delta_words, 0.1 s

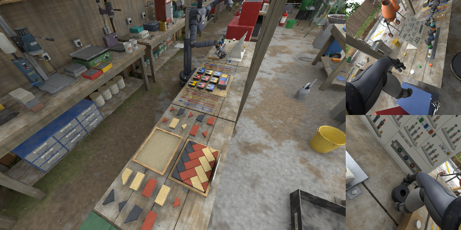R 642 938 2029, 0 100 0, 99 0 -13, 57, tips 15 11 124, 23 84 126, 7 83 125, -10 40 66, -21 39 59. L 863 536 2815, -1 100 0, -32 0 95, 60, tips 15 -9 124, 24 -84 125, 6 -84 125, -10 -40 66, -21 -39 59. Base. Camera 959, -4 72 69, 100 5 0

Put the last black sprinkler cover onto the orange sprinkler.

R right 0 close 8t500503500i500497500m500495500r500500500l500500500 L right 0 open 1t500500500m500500500r500500500l501500500 B500500500
